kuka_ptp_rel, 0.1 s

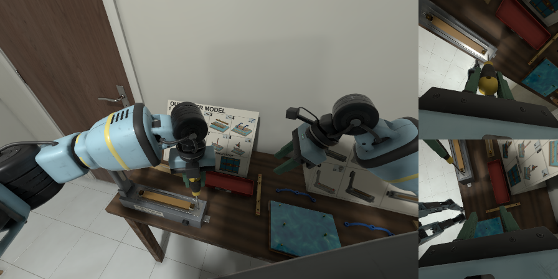R joints 42 59 -18 125 -95 92 -15, 391 -275 271, 22 41 -89, 89 -46 0, 50. L joints 90 9 -82 95 -98 97 79, 397 -27 229, -1 -1 -100, -10 -99 1, 33. Torso joints 509. Base. Head -10 41. Camera 107 -15 642, 74 -14 -66, -18 -98 0

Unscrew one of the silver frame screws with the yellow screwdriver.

R: PTP_REL {A1 0.28, A2 0.08, A3 0.18, A4 0.21, A5 0.16, A6 0.11, A7 0.16}
L: PTP_REL {A1 -0.63, A2 -0.31, A3 1.38, A4 0.14, A5 -0.82, A6 1.41, A7 11.99}
L: GRIP(0.0)
SET_torso({t1 -1.2})
